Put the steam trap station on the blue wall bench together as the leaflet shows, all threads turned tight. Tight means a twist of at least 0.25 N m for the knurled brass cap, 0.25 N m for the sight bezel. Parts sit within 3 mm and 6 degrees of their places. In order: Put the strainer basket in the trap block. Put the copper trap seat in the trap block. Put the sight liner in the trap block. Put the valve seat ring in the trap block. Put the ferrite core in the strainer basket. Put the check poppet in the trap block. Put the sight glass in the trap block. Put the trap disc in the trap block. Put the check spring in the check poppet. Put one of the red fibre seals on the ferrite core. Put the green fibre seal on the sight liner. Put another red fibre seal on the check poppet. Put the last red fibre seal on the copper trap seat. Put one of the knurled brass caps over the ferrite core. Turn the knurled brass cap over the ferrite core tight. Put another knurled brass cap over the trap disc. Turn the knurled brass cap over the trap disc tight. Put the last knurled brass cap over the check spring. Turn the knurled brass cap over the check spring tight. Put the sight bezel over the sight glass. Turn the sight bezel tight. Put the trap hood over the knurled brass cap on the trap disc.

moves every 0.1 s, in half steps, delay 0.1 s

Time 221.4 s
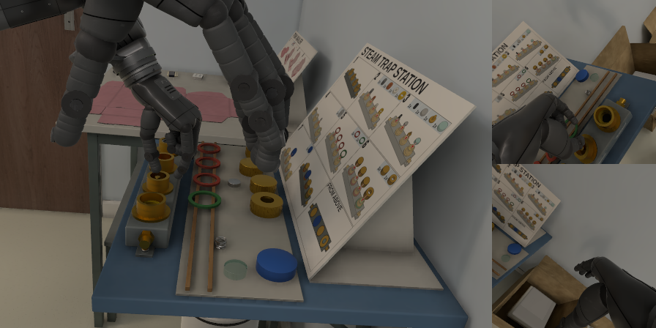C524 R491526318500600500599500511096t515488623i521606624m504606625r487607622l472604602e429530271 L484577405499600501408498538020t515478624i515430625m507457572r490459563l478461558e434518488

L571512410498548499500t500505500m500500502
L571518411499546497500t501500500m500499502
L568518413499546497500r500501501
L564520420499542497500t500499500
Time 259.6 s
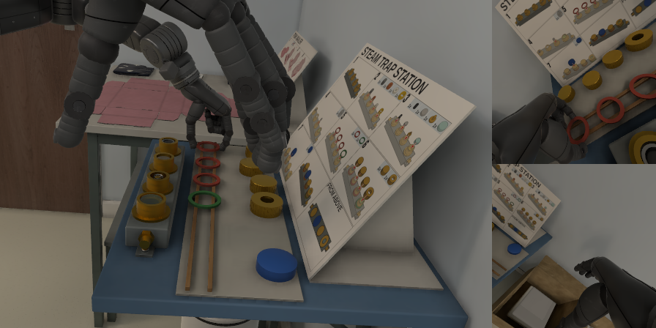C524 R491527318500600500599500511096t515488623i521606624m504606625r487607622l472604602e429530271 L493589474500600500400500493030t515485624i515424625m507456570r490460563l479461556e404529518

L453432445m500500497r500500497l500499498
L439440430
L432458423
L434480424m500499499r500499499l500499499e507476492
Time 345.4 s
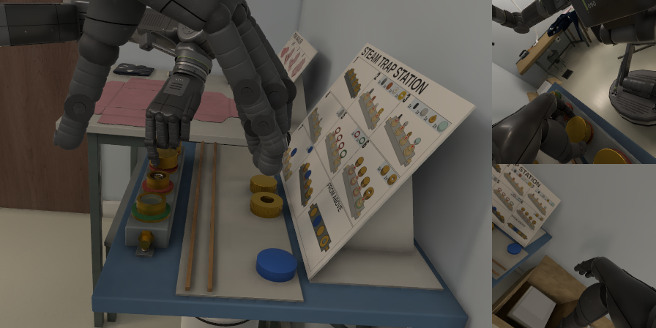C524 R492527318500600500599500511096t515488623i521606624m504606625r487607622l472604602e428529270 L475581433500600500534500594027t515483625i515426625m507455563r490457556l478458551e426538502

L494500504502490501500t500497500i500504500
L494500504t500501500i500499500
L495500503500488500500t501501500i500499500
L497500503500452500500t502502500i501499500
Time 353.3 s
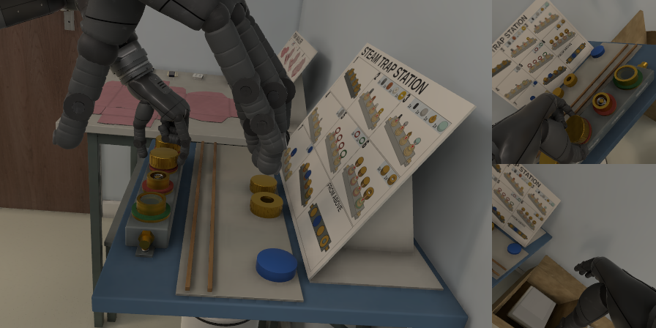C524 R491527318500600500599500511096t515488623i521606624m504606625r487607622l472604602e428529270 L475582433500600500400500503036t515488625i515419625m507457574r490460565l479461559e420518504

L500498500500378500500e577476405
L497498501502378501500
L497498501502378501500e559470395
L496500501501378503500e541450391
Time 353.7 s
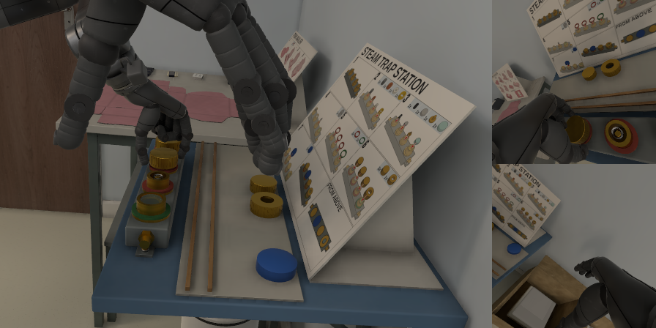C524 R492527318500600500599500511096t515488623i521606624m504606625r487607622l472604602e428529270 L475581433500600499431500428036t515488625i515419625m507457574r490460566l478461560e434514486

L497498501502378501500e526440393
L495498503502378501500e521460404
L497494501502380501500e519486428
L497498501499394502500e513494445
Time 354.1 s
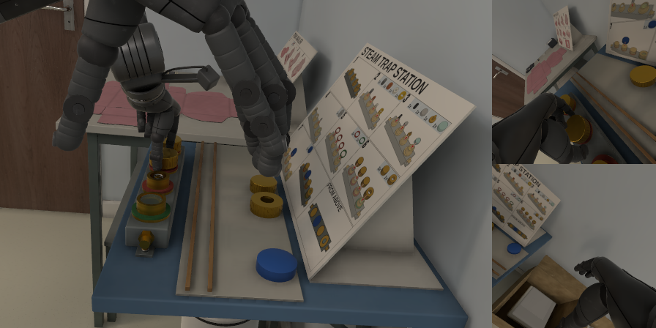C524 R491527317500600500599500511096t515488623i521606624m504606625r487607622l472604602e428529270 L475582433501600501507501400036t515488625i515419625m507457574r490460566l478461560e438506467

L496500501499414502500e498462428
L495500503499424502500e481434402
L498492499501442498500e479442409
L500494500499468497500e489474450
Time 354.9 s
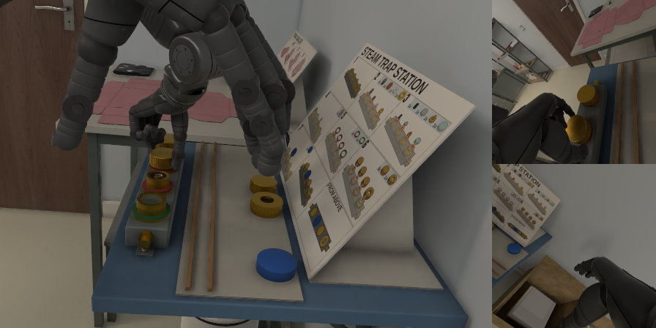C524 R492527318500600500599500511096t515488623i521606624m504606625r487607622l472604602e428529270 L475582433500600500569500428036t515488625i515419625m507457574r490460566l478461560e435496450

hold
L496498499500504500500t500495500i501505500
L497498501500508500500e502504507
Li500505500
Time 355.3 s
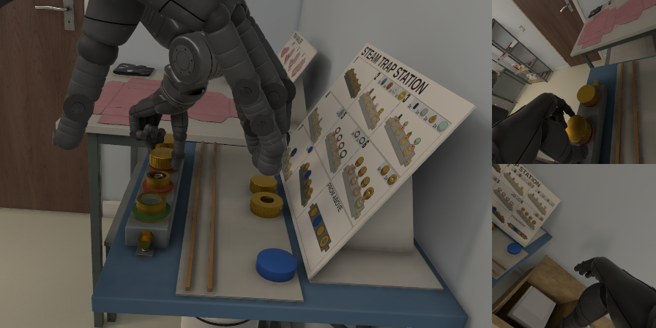C524 R491527317500600500599500511096t515488623i521606624m504606625r487607622l472604602e428529270 L475582433500600501568500426032t515486625i515421625m507457574r490460566l478461560e435496450

Lt500496500i500501500
Lt500496500
Lt500498500i500503500
Lt501492499i501510499m500500499r500500499l501500498
L497498503500508500500t501486497i502517497m500500497r500500497
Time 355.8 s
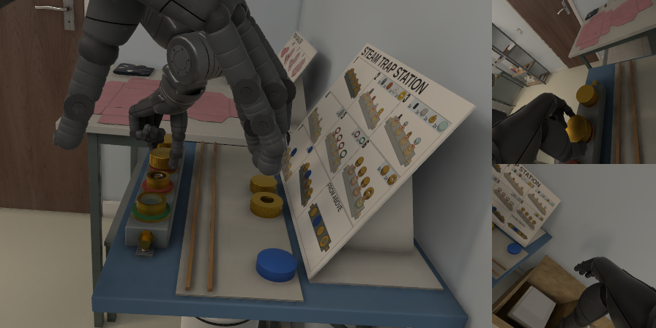C524 R491527318500600500599500511096t515488623i521606624m504606625r487607622l472604602e428529270 L475582433500600501566500425028t515483625i515423625m507457574r490460566l478461560e436496451

L497498503500548500500t501484496i502518496l501500497e503508530
L497498503500590500500t501482496i502519496m500500497r500500497e502516566
L499498502498616499500m500500497r500500497l500500498e498518579
L499498502498620499500m500500497r500500497l500500498e489510574
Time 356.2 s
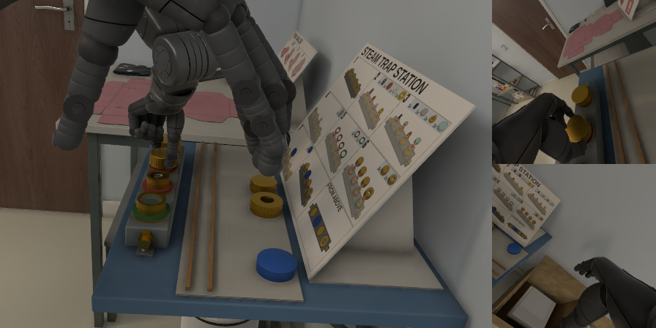C524 R492527317500600500599500511096t515488623i521606624m504606625r487607622l472604602e428529270 L474582433499600501531501405026t516482624i514425625m507457570r490460562l479461557e435498461

L500498500500620500500m500500497r500500497l500500498
L500498500500622500500m500500497r500499497l501499498
L501498498500620500500
L499498497498620499500t501483497m500500497r500499498l500499498
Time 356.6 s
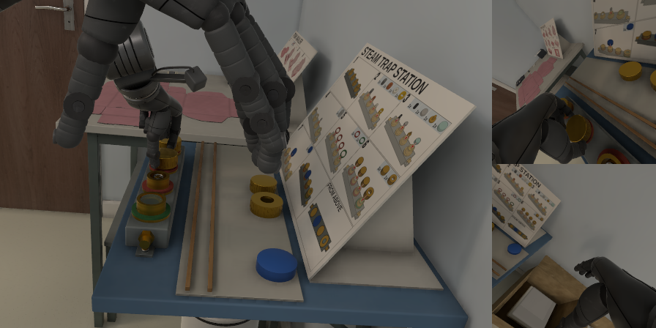C524 R491527318500600500599500511096t515488623i521606624m504606625r487607622l472604602e428529270 L475582434499600501451500413026t515481624i514425625m507456566r490460559l479460554e430497476

L499498497498620499500e445508598
L496498499498620499500
L497498497498618499500m500499499r499499499l500499499e442552609
L497498497497612501500
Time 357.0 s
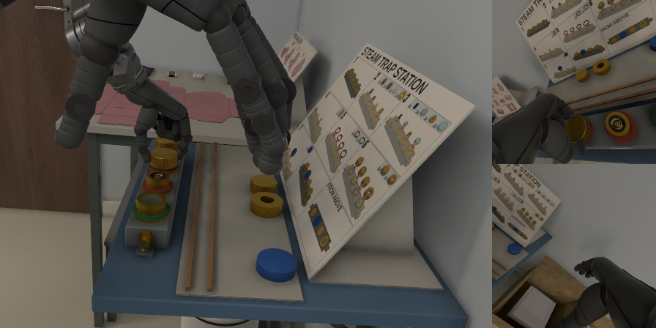C524 R492527318500600500599500511096t515488623i521606624m504606625r487607622l472604602e428529270 L475582434500600501403500477025t514481624i514424625m507456564r490459557l479459552e419502496

L496498499497600501500
L496498499497586501500t504484497r500498499l500500499
L495498496497578501500
L495498496499576502500
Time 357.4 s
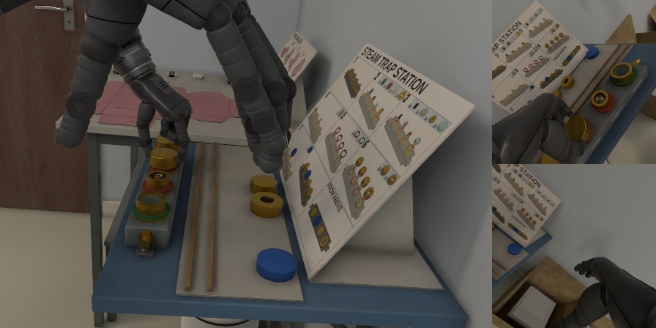C524 R492527318500600500599500511096t515488623i521606624m504606625r487607622l472604602e428529270 L475582434500600501410499543026t514481624i514424625m507456563r490457556l478458551e411510508

L497498497497574501500e501558523
L497498497497574501500e511586525
L495498496497576501500e522596518
L495498496499586504500e537596497
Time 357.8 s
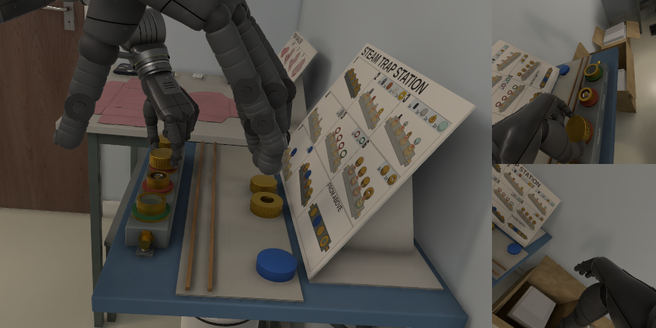C524 R491527318500600500599500511096t515488623i521606624m504606625r487607622l472604602e428529270 L475582434501600501442500582026t514481624i514425625m507456563r490457556l478458551e412524512

L494498498501598504500
L494498498501608504500
L492498498499612504500
L492498498499578504500
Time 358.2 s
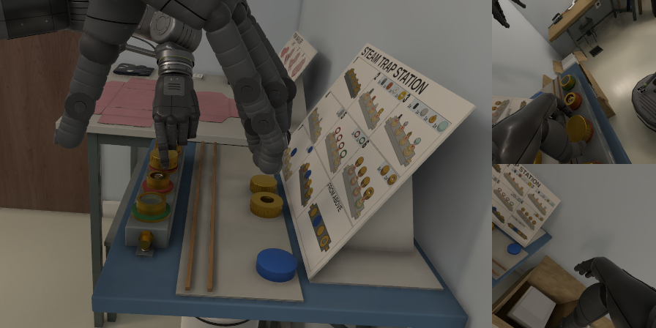C524 R492527318500600500599500511096t515488623i521606624m504606625r487607622l472604602e428529270 L475582433501600501506499600026t515482624i514425625m507456563r490457556l478458551e423535506

L492498498499536504500
hold
hold
hold
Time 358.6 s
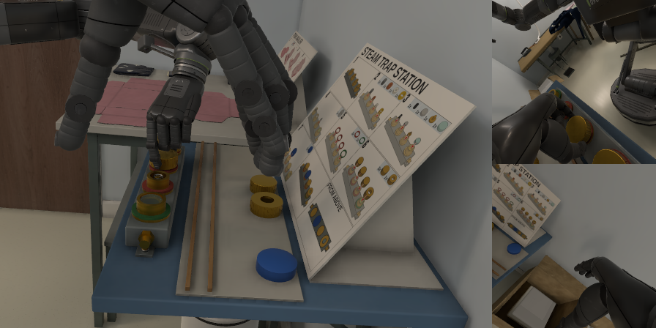C524 R492527318500600500599500511096t515488623i521606624m504606625r487607622l472604602e428529270 L475582433501600500531500595027t514482624i514426625m507456563r490457556l478458551e426537503

L497498501500500500500
hold
Lt502481496
hold
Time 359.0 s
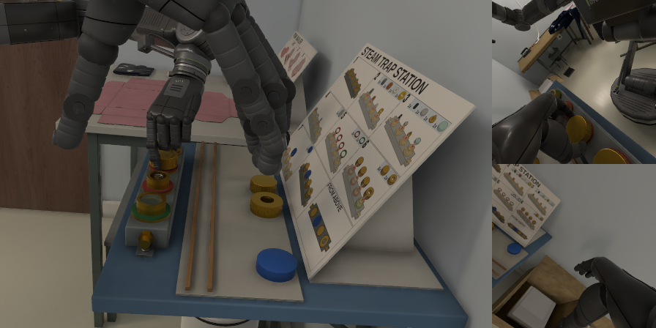C524 R491527318500600500599500511096t515488623i521606624m504606625r487607622l472604602e428529270 L475582433502600500532500595026t515482624i514426625m507456563r490457556l478458551e426537503

L497498501500500500500
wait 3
L496498501501496503500t501486498i502513498
L493498502501492504500t500495500i500505500
Lt500501500i500499500
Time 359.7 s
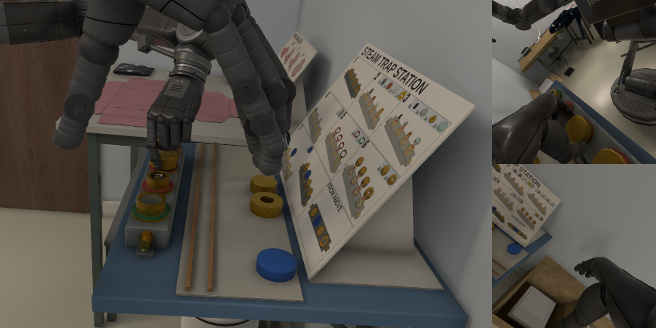C524 R492527318500600500599500511096t515488623i521606624m504606625r487607622l472604602e428529270 L475582433501600500529500596027t514483624i514425625m507456563r490457556l478458551e426537503

L494498500500488500500t501501500i500499500
L496500501502452501500t502501500i501498500
L495498503500412500500t502501500i500498500e445484547
L497498503498396499500t501504500i500494500m500500502r500501501l500501501e438468547
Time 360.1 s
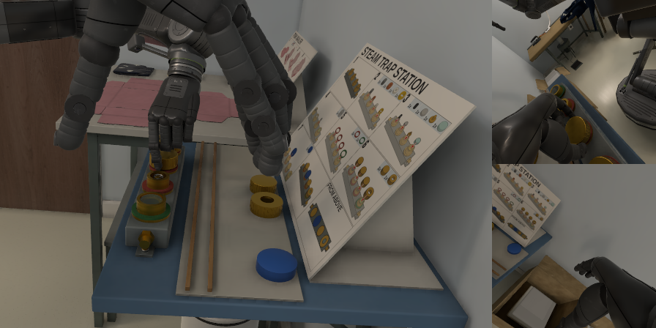C524 R492527318500600500599500511096t515488623i521606624m504606625r487607622l472604602e428529270 L475582433499600501499499600031t515485624i514423626m507456563r490457556l478458551e420535508

L497496501499400497500m500501506r500500503
L498498499499408497500t500502500m500502507r500501504l501502505e462460521
L499496497498414499500i501499500m500501507r500502507l501501504
L498496499498416499500m500500505
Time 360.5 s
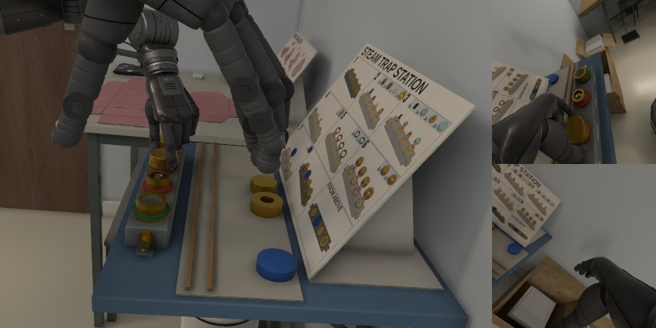C524 R491527318500600500599500511096t515488623i521606624m504606625r487607622l472604602e428529270 L475582433500600501438499579036t515488624i515418626m507457571r490458561l478460555e412528513

L498496499500416500500r500500503l501501503e501460490
L498498499500414500500r500500502
L498498499501412498500l500501502e529464469
L497500501501404498500m500500501l500500502
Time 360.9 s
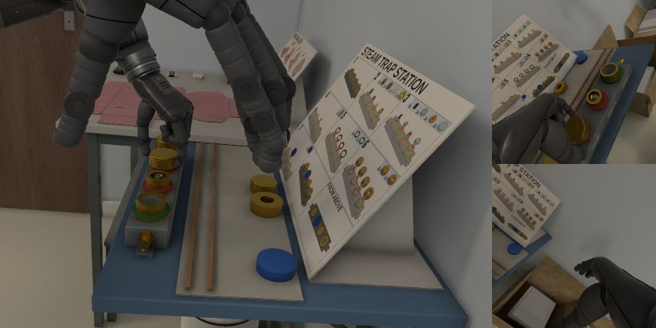C524 R491527318500600500599500511096t515488623i521606624m504606625r487607622l472604602e428529270 L474582433499600500405499532036t515488624i515418626m507457573r490459565l479461558e414521510

L500496500500394500500r500501501
L500496500500386500500e573468418
L500498500502380501500
L499498502502380501500e572480399
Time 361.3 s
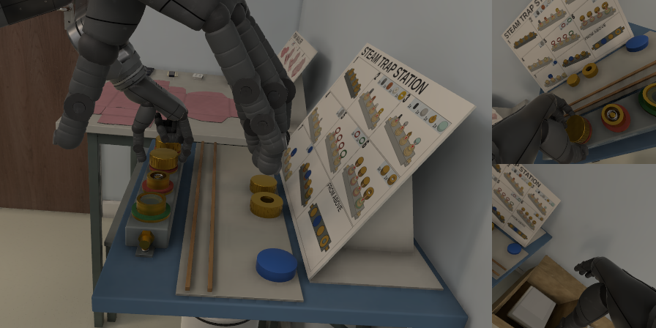C524 R491527318500600500599500511096t515488623i521606624m504606625r487607622l472604602e428529270 L475582433500600500409500458036t515488624i515418626m507457574r490460566l479461559e427515496

L497498501502378501500e564484401
L496500501502378501500e549466394
L496498501502378501500e533450393
L496498501502378501500e520450399
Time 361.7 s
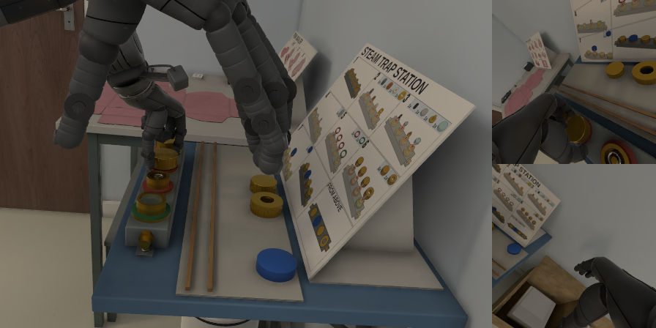C524 R492527318500600500599500511096t515488623i521606624m504606625r487607622l472604602e428529270 L475582433500600500470500405036t515488624i515418626m507457574r490460566l479461559e436509476

L497496501500378500500e516470417
L497496501500392500500
L497498501499416502500e505486451
L496502501499432502500e489450425
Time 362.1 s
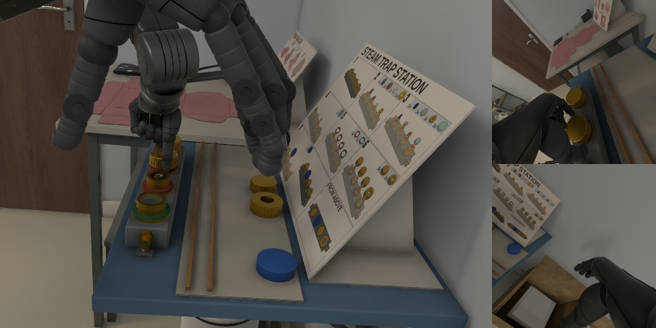C524 R492527318500600500599500511096t515488623i521606624m504606625r487607622l472604602e428529270 L475582433500600501542501409036t515488624i515418626m507457574r490460566l479461559e439505464

L497496501500438500500e480436405
L498494499499456497500e484458432
L500496500
hold
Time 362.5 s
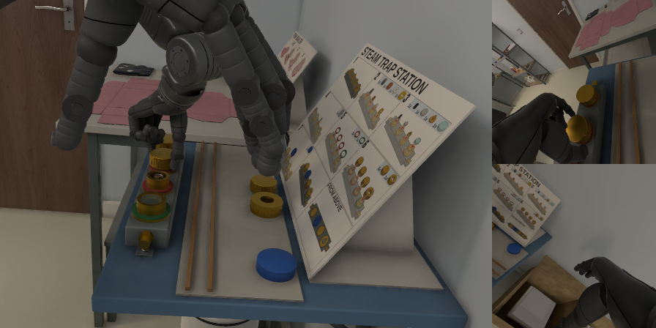C524 R491527317500600500599500511096t515488623i521606624m504606625r487607622l472604602e428529270 L475582433500600501568500426036t515488624i515418626m507457574r490460566l479461559e436496451

hold
hold
L496498501
Lt500498500i500502500
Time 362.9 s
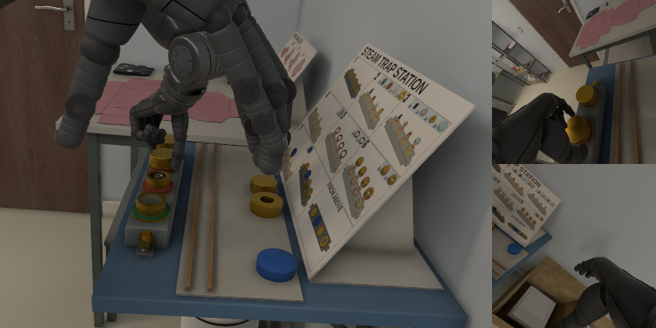C524 R492527318500600500599500511096t515488623i521606624m504606625r487607622l472604602e428529270 L475582433500600500567500426036t515488624i515418626m507457574r490460566l479461559e436496451

L497498501500502500500t500495500i500505500
L497498501500506500500
L497498503500506500500t500496500i500505500e503504505
Lt500496500i500505500
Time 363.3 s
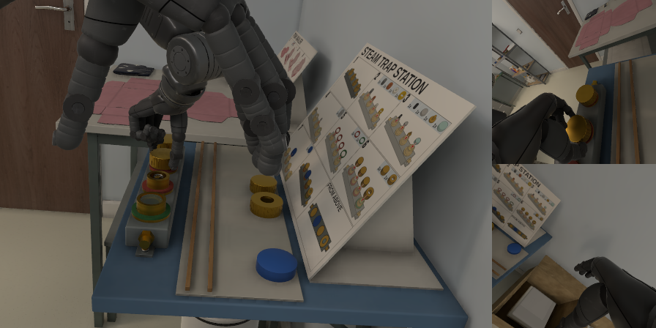C524 R491527318500600500599500511096t515488623i521606624m504606625r487607622l472604602e428529270 L475582433500600500565500424029t515484624i515423626m507457574r490460566l479461559e436496451

Lt500496500i500501500
Li500504499
Lt501490498i501511498m500500497r500499498l500499498
L497500501500504500500t501483497i502518497r500500497l501500497
L497500501500538500500i502517497m500500497r500500497l501499497e503508524
L497498501500582500500t501482496i502518496m500500497r500500497l501499497e502514553
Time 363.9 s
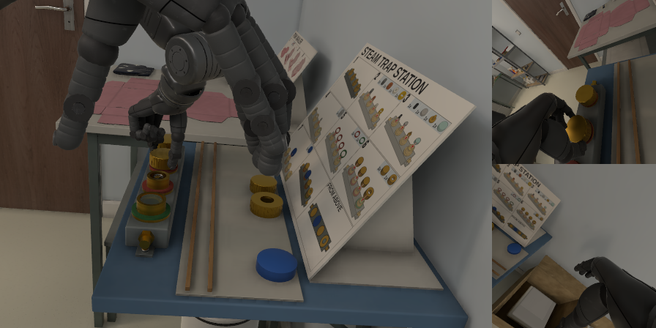C524 R491527318500600500599500511096t515488623i521606624m504606625r487607622l472604602e428529270 L475582433500600501563501422026t515482624i515425625m507457572r490460563l479461557e436497453

L499500504500612500500m500500497r500500497e498516573
L499498502500620500500m500500497r500500497l500500498e491516579
L500498500500620500500t501483497m500500497r500500497l500500498
L500498500500622500500
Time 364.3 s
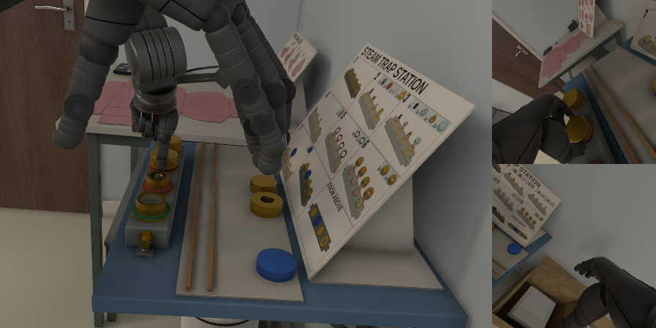C524 R491527318500600500599500511096t515488623i521606624m504606625r487607622l472604602e428529270 L474582433500600501493501400025t515481624i514425625m507457568r490460560l479460554e434499468

L500498500498620499500m500500497r500499498l500499498
L500498500498620499500e453498588
L498498499498622499500
L498498499500620500500m500499498r499499499l500499499e440518600
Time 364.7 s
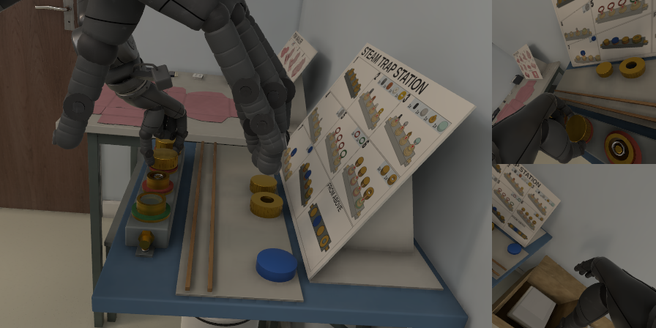C524 R491527318500600500599500511096t515488623i521606624m504606625r487607622l472604602e428529270 L475582434500600500421500439025t514481624i514424625m507457565r490459558l479459552e425499486

L499498497500616500500
L497498497498612499500e439530585
L496498499498602499500m500499500r500499499
L496498499497588501500
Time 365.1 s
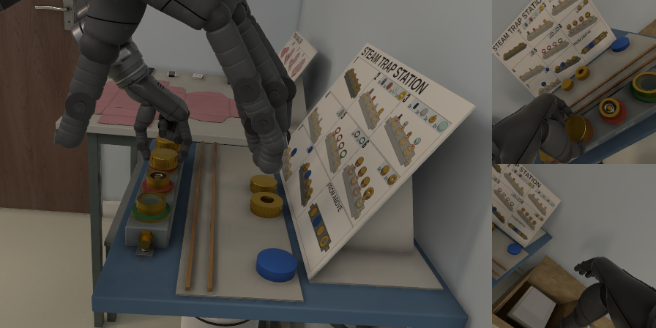C524 R492527318500600500599500511096t515488623i521606624m504606625r487607622l472604602e428529270 L475582434500600501401500513026t513480624i514424625m507456563r490458557l478458551e414504503

L497500497499576502500
L497500497499570502500e488538530
L497498497497570501500e498564533
L497498497497570501500e506588533
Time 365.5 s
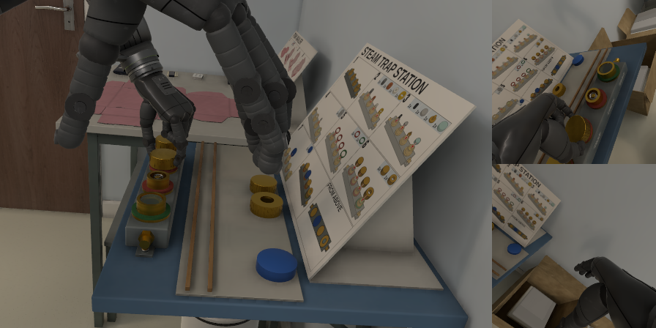C524 R491527318500600500599500511096t515488623i521606624m504606625r487607622l472604602e428529270 L475582434500600502421499562026t513481624i514424625m507455563r490458556l478458551e411512509

L495498496497572501500e516592522
L495500496499580502500e527596507
L494500498501590504500e544596489
L494500498501602504500
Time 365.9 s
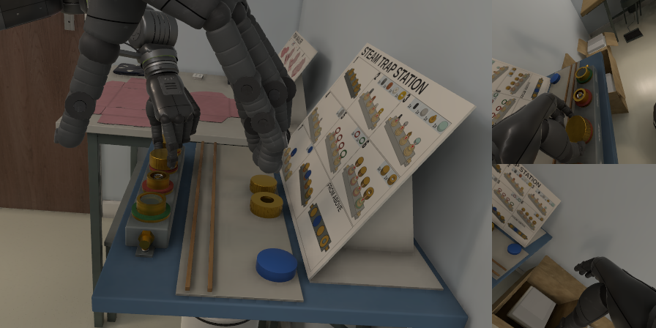C524 R491527318500600500599500511096t515488623i521606624m504606625r487607622l472604602e428529270 L475582434502600501463500593026t514481624i514425625m507455563r490458556l478458551e415531511

L494500498499612504500
L494498498499598504500
L494498498499558504500
hold
